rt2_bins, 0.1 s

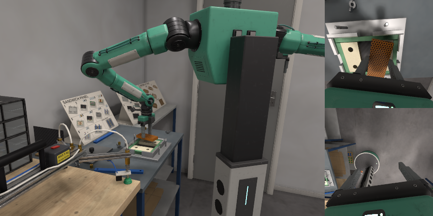R 285 -488 462, 0 0 -100, -35 -94 0, 110. L 351 311 83, -1 -1 -100, 67 -75 0, 54. Base. Camera -882 582 550, 93 -28 -24, -28 -96 2

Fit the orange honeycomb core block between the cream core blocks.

0 128 128 128 128 128 128 0 121 131 124 128 129 140 151 128 128 128
